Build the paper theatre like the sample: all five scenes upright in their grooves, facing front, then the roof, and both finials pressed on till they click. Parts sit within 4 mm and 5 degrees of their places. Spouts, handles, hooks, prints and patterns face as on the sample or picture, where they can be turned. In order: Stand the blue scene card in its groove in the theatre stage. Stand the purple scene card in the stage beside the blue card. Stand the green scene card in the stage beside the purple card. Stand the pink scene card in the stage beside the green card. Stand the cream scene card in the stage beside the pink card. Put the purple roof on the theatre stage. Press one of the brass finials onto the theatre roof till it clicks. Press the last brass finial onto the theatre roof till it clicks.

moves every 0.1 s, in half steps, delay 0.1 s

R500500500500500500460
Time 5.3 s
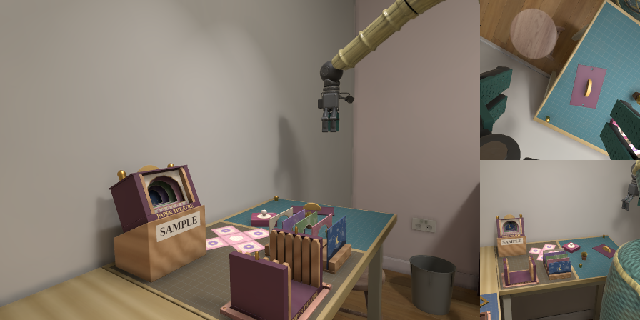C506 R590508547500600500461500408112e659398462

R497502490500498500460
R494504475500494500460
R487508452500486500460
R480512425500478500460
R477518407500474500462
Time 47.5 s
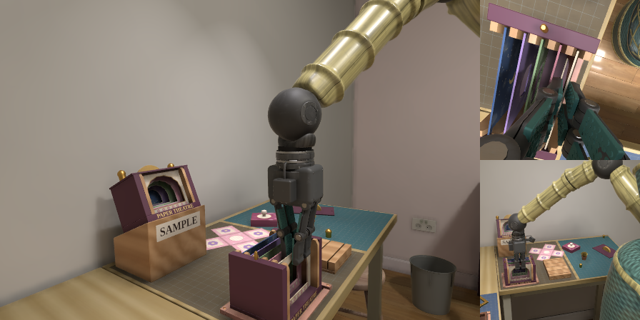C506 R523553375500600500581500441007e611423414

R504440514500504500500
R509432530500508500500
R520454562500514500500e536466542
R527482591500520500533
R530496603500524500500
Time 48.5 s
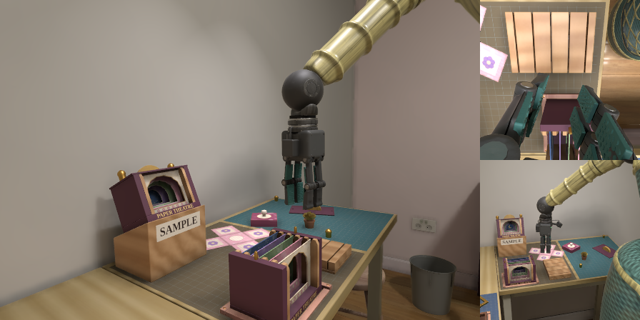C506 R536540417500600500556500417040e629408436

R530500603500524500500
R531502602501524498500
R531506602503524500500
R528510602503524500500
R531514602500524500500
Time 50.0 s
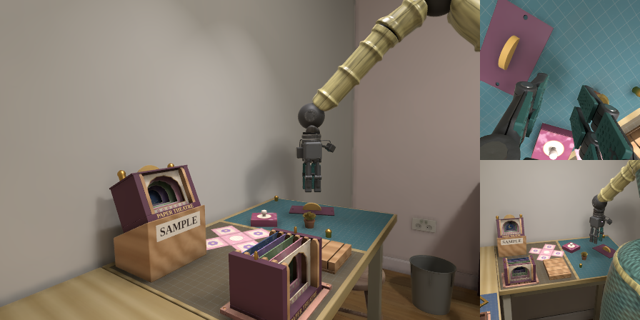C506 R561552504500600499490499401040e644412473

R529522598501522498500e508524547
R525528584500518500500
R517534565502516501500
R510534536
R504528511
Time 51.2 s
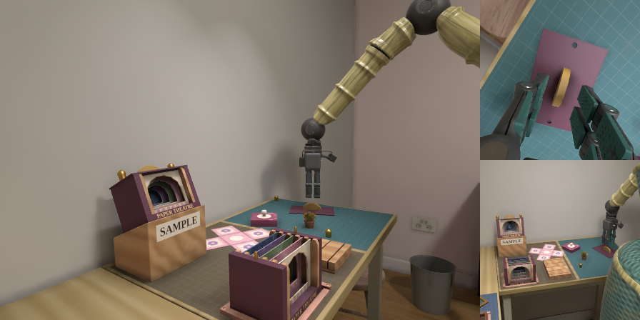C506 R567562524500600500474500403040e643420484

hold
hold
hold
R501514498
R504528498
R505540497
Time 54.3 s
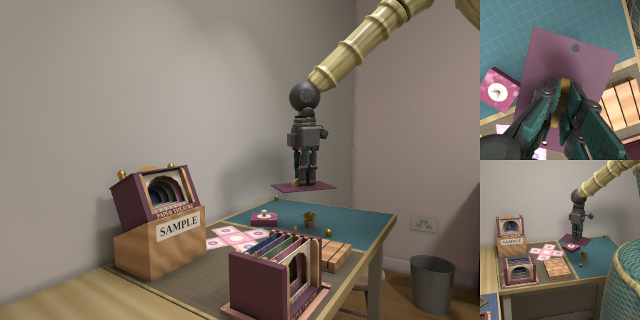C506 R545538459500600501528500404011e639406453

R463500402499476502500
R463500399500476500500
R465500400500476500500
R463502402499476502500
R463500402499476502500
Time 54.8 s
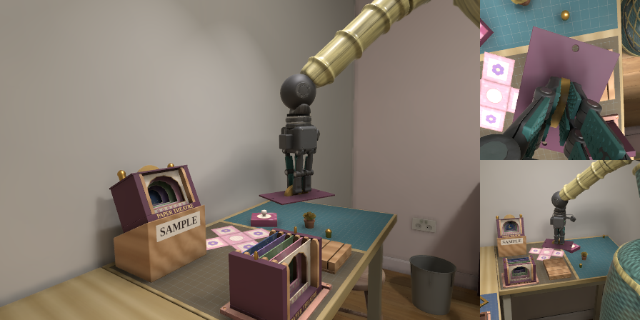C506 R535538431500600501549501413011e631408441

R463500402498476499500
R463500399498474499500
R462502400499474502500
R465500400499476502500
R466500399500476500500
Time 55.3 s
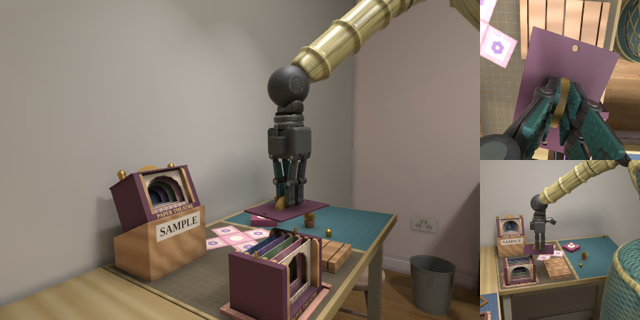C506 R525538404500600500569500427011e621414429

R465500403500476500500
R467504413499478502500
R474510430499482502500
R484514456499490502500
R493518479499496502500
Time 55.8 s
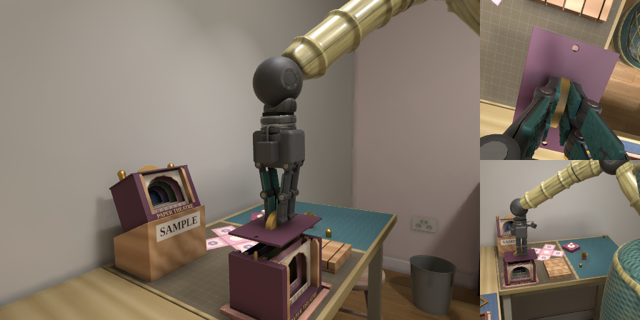C506 R517540382500600501581500441011e613420419

R499512494
hold
hold
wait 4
R500500503
hold
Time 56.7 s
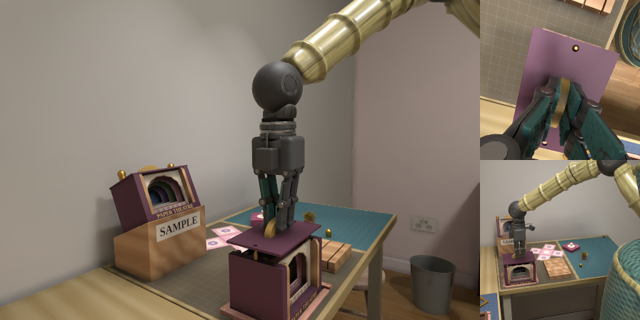C506 R517542382500600500581500441011e613421419

hold
hold
R502504497
R502510497
R501514498
R500516500
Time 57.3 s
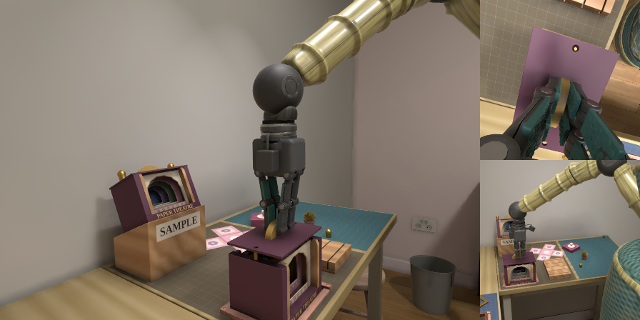C506 R517544382500600500581500441011e612422418

R500516500
R502514501500500500519
R502508501
hold
hold
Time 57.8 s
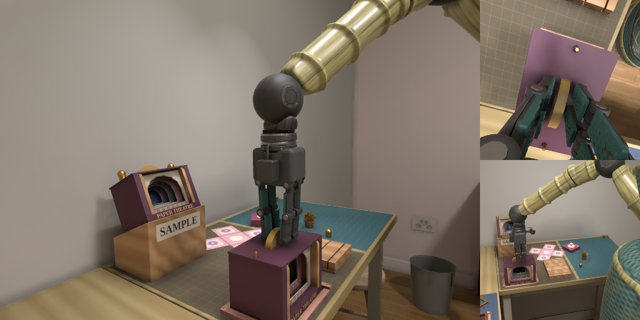C506 R517547382500600500581500441030e611423418

hold
R501484498
R502468501
R510450516
R521444535
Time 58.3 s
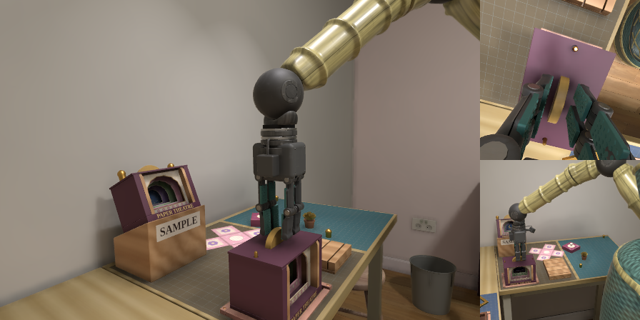C506 R518542382500600500581500441030e614420420

R535462562
R548486581498500499506
R551500590e538474568
R553504591e540476565
R553508588e538480558
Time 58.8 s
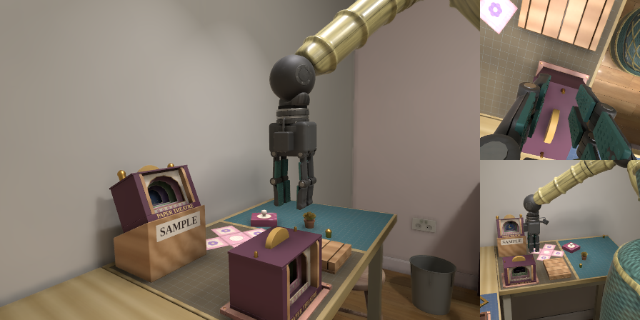C506 R529536402500600499581500441036e625411435

R552512585e536484554
R551520587e534488553
R549526586e530494552
R549534583e526498551
R549538583e523500549
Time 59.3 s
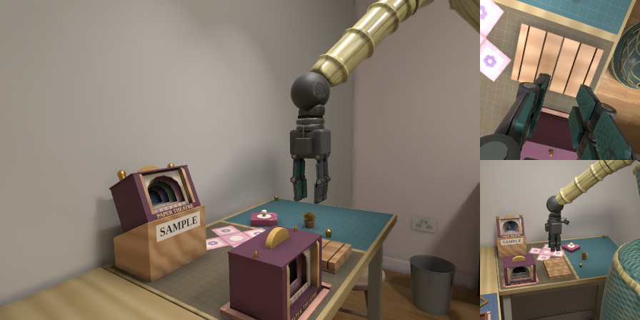C506 R543542426500600499581500441036e635408451

R548542581e519504546
R548542581e519506546
R547542579e518508545
R546544577e515510545
R537548563e504514537
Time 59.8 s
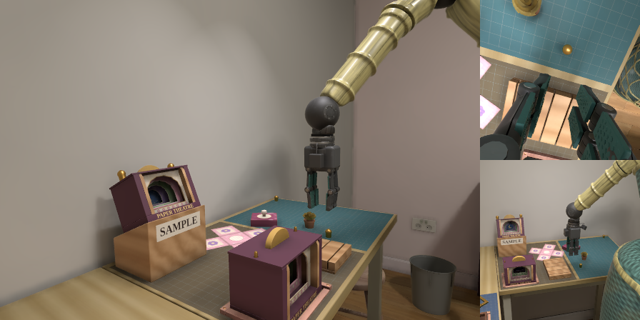C506 R556553449500600499581500441036e640410465

R526548544e493516522
R515540522503500500500e487516510
R505526507
R502514501
hold
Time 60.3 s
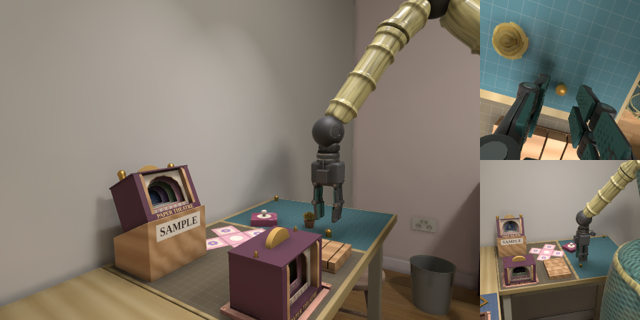C506 R562564457500600500581500441036e638414469

hold
hold
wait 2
R500498497
hold
R498500499
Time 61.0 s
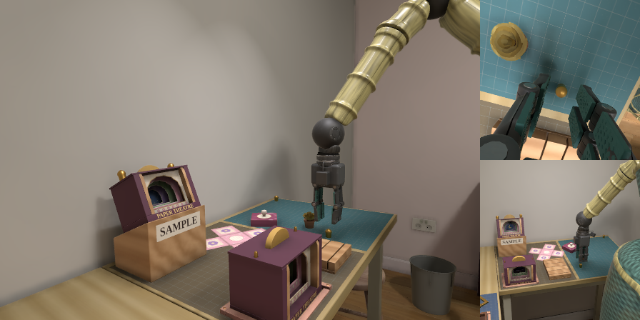C506 R561564457500600500581500441036e638413468

hold
hold
R501510498
R502524497
R500534497
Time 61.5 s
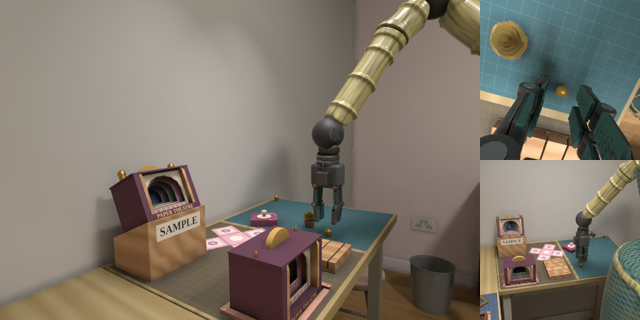C506 R561566457500600500581500441036e636415468

R498536499
R500530500
R501522498
R501510498
hold
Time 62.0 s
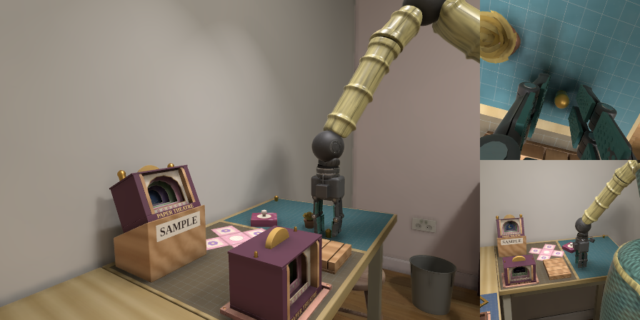C506 R561574456500600500581500441036e631418467

hold
R500500500500500500464
R500502500
hold
hold
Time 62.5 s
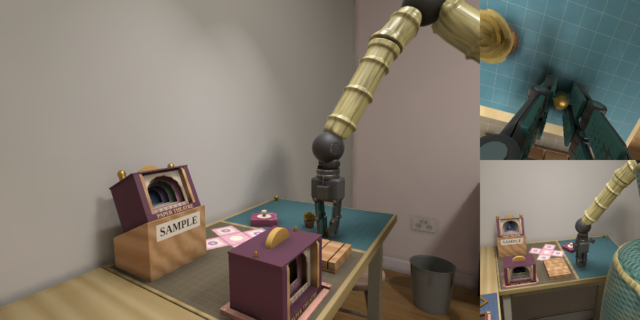C506 R561574457500600500581500441014e631418467

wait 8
R500502500
hold
hold
R501486498
R500464497
R494434488
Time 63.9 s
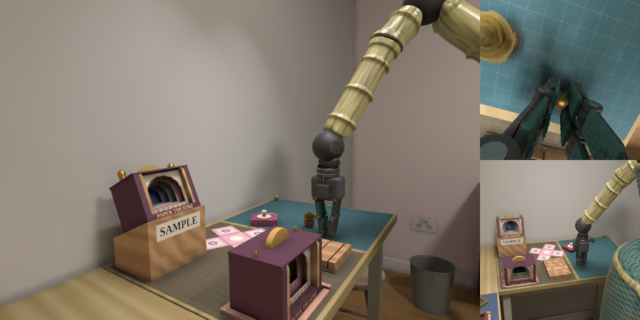C506 R561570456500600500581500441013e633416467

R486414476
R471420453
R457436432
R448448420
R448452415
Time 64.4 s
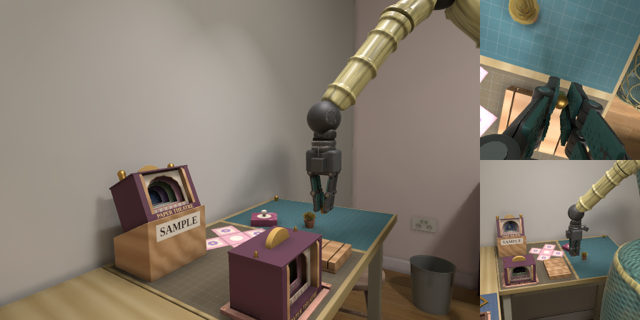C506 R552551442500600501581500441013e637409458

R448454415
R447454416
R447460416
R446464414
R445470412
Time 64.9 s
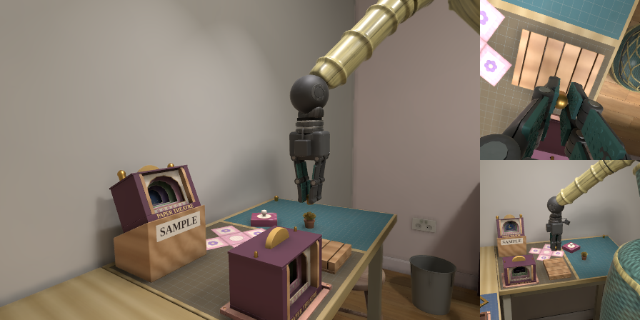C506 R538539419500600501581500441013e630409444

R444476409
R444486409
R443492408
R443498408
R442500410
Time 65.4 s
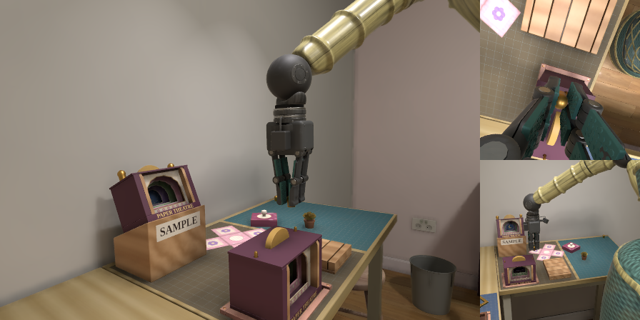C506 R522535393501600501581500441013e619415427

R443500408
R443500408
R448502418e457546461
R457504429e459548488
R471508456e468540502
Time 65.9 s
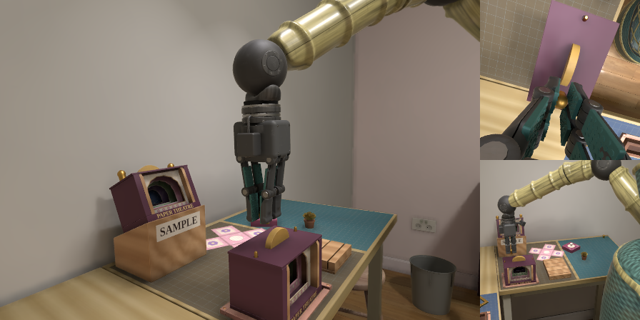C506 R507536370501600501581500441013e607427414

R484508475e479526507
R494504488
hold
hold
R500498500
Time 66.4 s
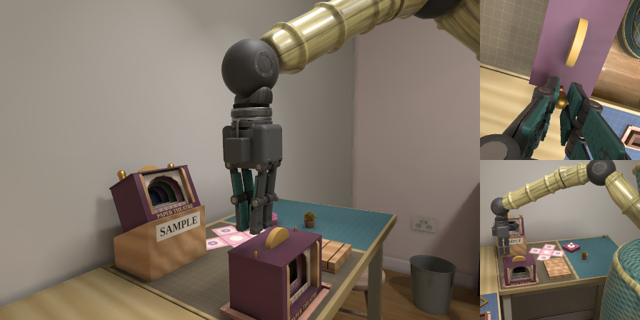C506 R505537367500600500581500441013e604431415

hold
R501504498
R501514498
R501524498
R501528496e489514504
R501528496e486520514
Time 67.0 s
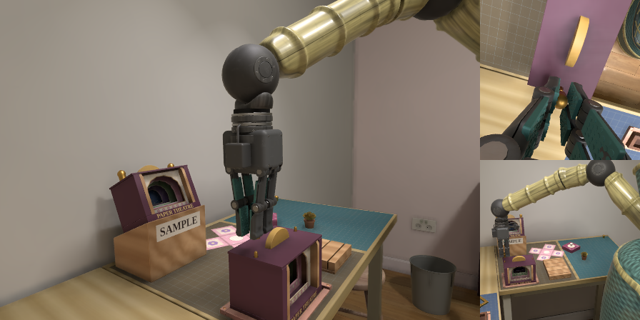C506 R505540366500600500581500441013e603433415

R501524498e488520518
R502518501e492514514
R502516501e494508508
R501512498
hold
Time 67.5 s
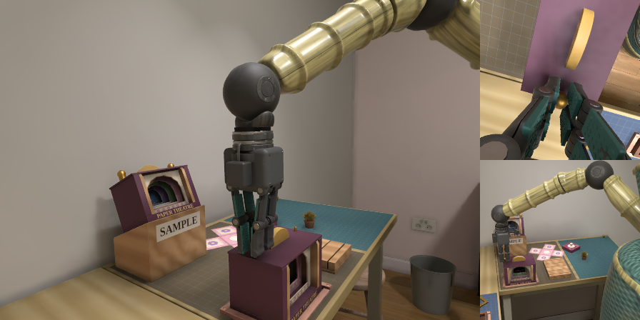C506 R505546366500600500581500441013e600436418

hold
R500510500
R500520500
R500528500
R500534500
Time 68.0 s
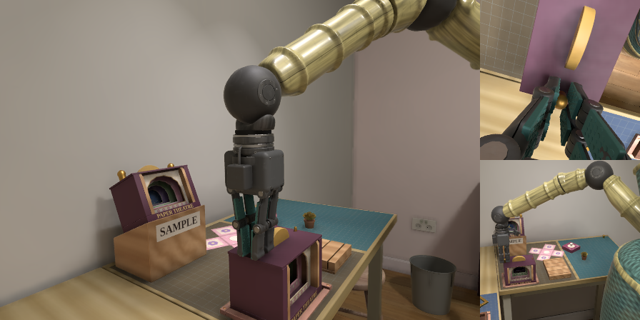C506 R505547366499600500581501441013e600437417

R500536500
hold
hold
hold
R500510500
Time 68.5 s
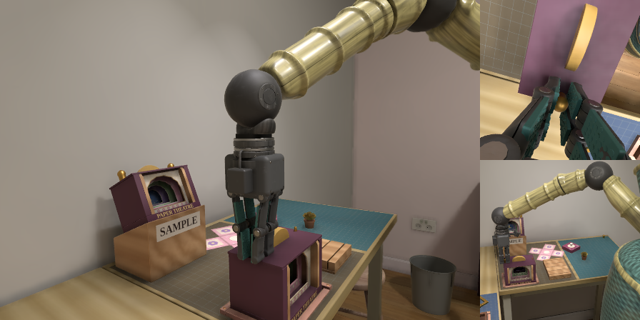C506 R505548366499600500581501441013e600437417

R500498500
R500494500
R500492500
hold
hold
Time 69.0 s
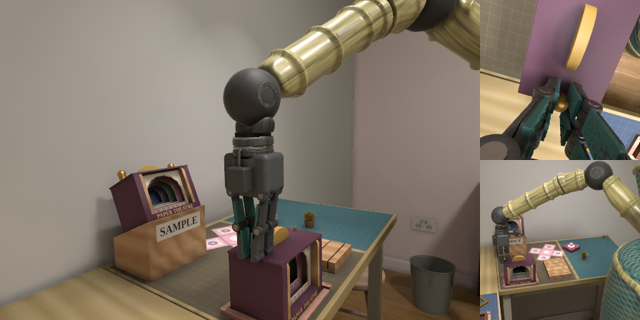C506 R505547366500600500581500441013e600437417

hold
R500500500
R500504500500500500523
hold
hold
hold
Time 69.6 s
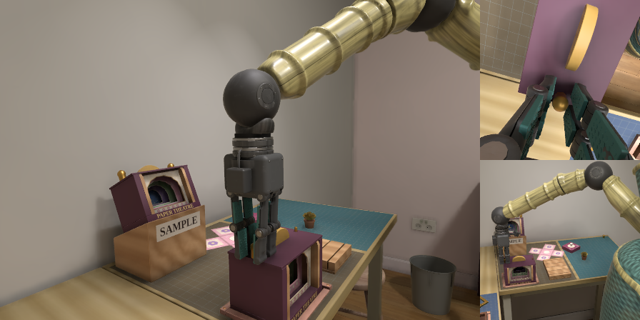C506 R505548366500600500581500441036e600437417

R500498500
R500482500
R502462504
R506450528
R510452554
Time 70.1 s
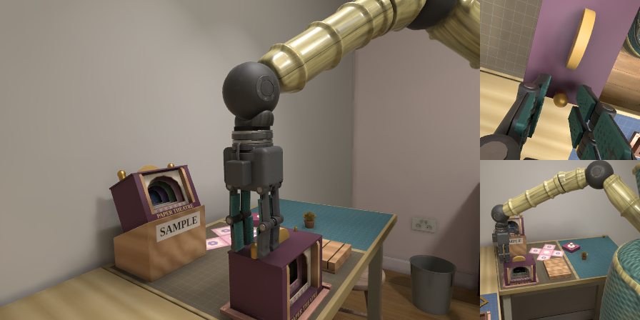C506 R505542367500600500581500441036e603433419

R512470581
R515490599e522482569
R518500606e523486574
R518500606e522488572
R517498603e523488567
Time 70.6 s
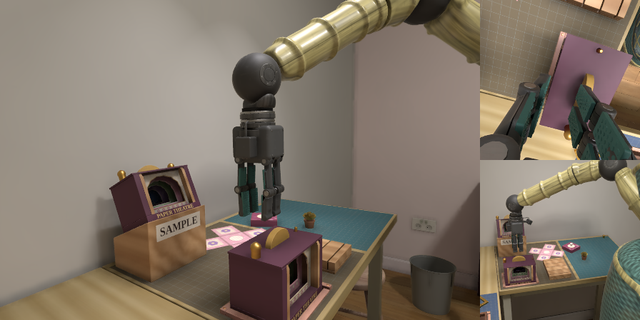C506 R509537392500600500581500441036e610427438

R517498603e526490564
R516500605e527494565
R516500605e527496562
R517498603e527498562
R517498603e528500561
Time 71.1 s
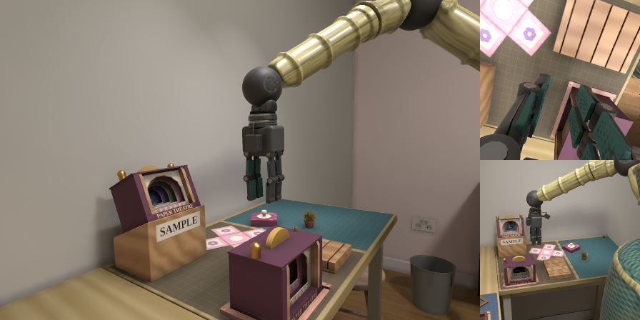C506 R514537421500600499581500441036e617426456

R517500603e528502558
R517500603e528504558
R518500606e528506558
R517498603e528508555
R517500603e529510554
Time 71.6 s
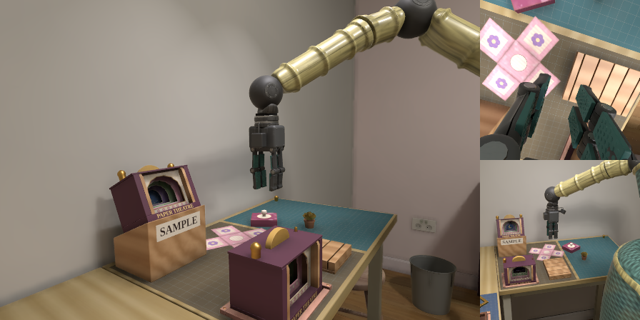C506 R519537450500600500581500441036e626427473

R516502605e527512552
R516504605e526514551
R516506602e525516548
R517510601e524520547
R516514602e522522546
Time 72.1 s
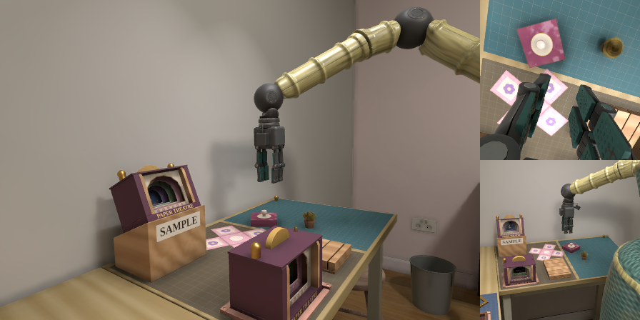C506 R523538479500600500581500441036e633431488

R516518602e519526546
R516522602
R517524601
R517522601
R517522601
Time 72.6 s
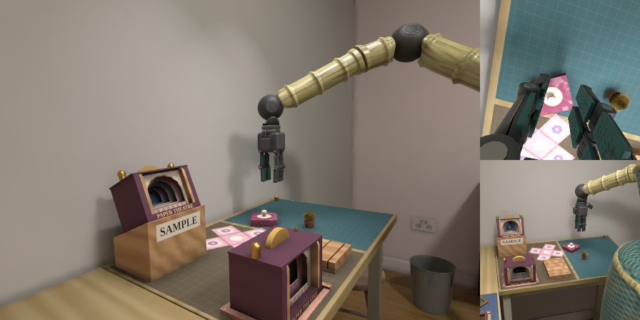C506 R528544508500600500581500441036e638439500

R516524602
R514524601e513542538
R515524599
R515524599
R517524601
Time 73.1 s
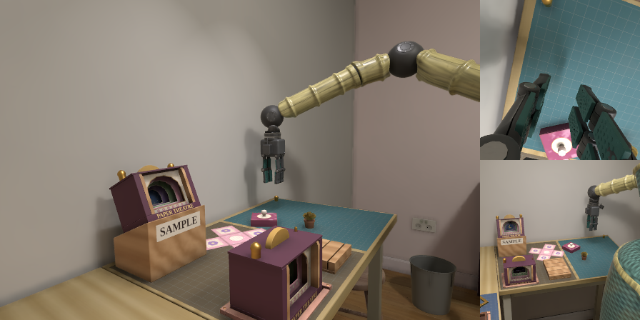C506 R532551537500600500581500441036e641451510

R517524601
R515524597
R512532581
R510540562
R505536532
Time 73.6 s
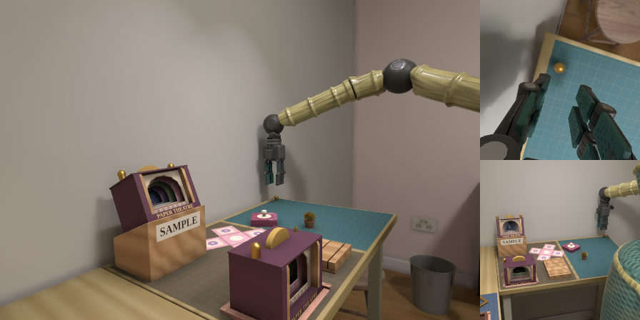C506 R536559562500600500581500441036e640464516

R501526511e500522510
R498512499e503510505
hold
R501498498500500500500
hold
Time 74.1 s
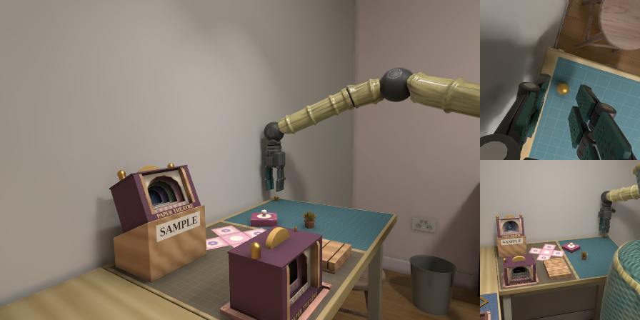C506 R537564565500600500581500441036e640467517

R501500498
R501510498
R504522501
R507532501
R506534499
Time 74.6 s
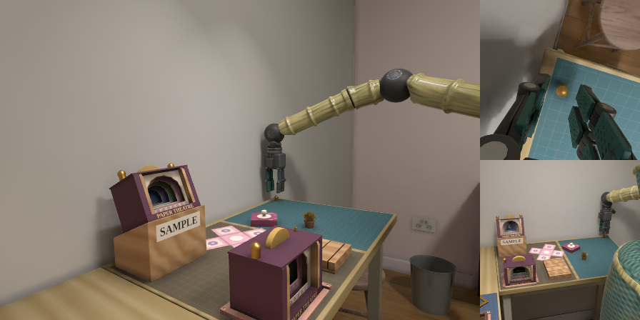C506 R537568566500600500581500441036e640468518

R501530498
R501522498
hold
R498500499
R498498499500500500464
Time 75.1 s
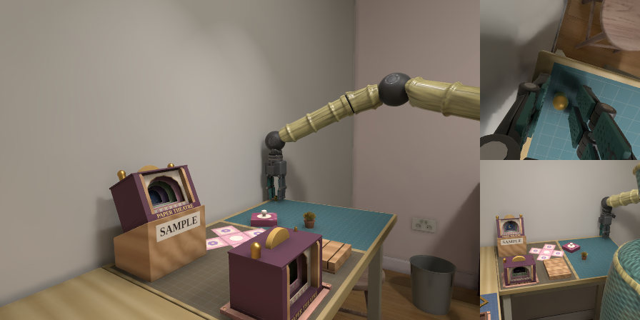C506 R538574566500600500581500441036e639471518

hold
hold
R501500498
hold
hold
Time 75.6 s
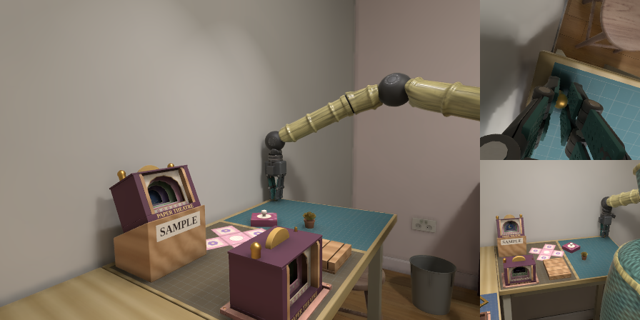C506 R538574566500600500581500441013e639471518

hold
hold
R498484499
R500464497
R500434487
R500416472
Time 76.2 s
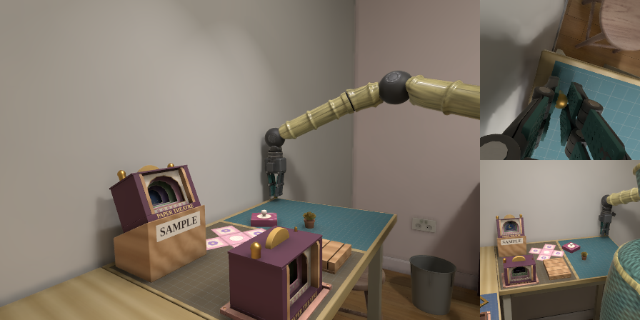C506 R538567565500600500581500441013e640466517

R496418448
R496434425e518442484
R494446411e518444481
R494452408
R492454407
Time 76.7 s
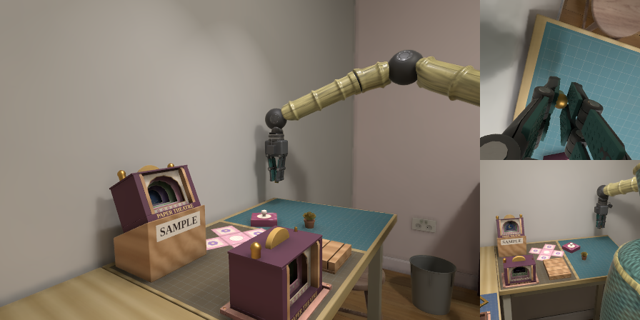C506 R536549545500600500581500441013e645450512

R492454404
R494458405
R493462403
R493468400e501462470
R493474400e498466470
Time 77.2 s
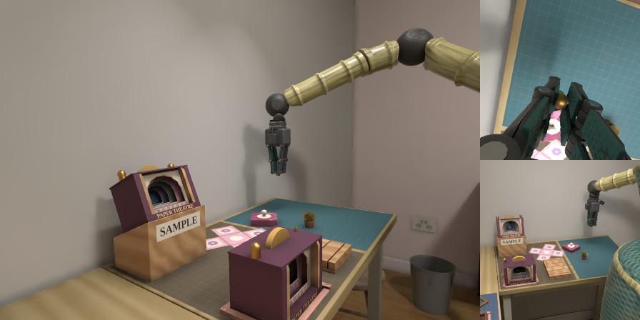C506 R534538518500600500581500441013e646436503

R493480400e492468465
R491486396e487468462
R491494396e484474462
R491496396500500500500e483476461
R494500395e480478461
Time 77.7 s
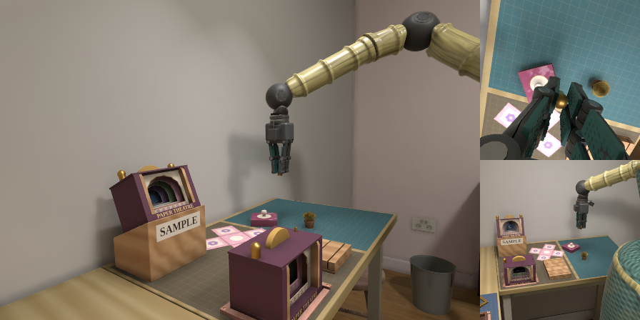C506 R532535489500600500581500441013e642428492

R494500395e478478457
R493500397e477480456
R491498396e475482454
R491498396e475484452
R493500397e474486449
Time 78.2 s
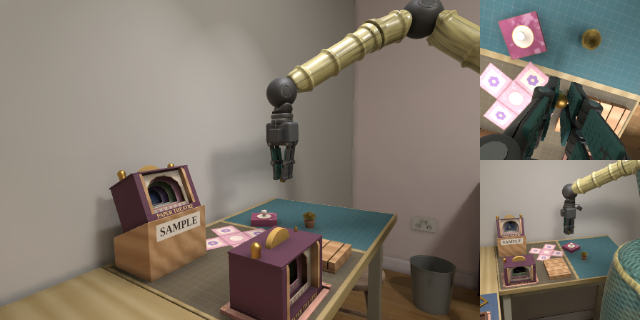C506 R530535460500600500581500441013e636422479

R492500394e474486449
R493500397e473488448
R493500397e474490446
R493500397e474492443
R493498397500500500500e474492443
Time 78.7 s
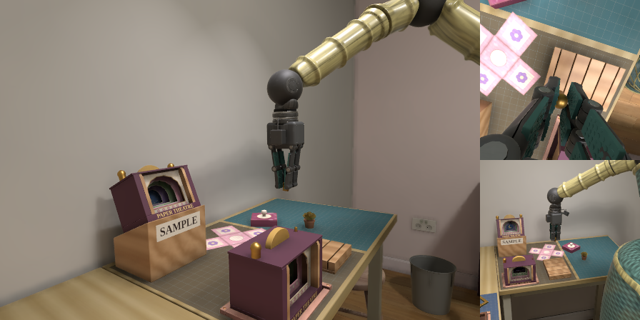C506 R528535431500600500581500441013e628418463

R491498396e474494443
R492500394
R493502397
R494502408
R494502424
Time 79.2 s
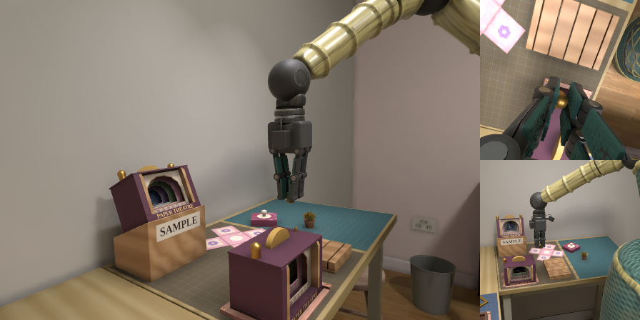C506 R526535403500600500581500441013e621417446

R497504449
R498506470
R500506487
hold
hold
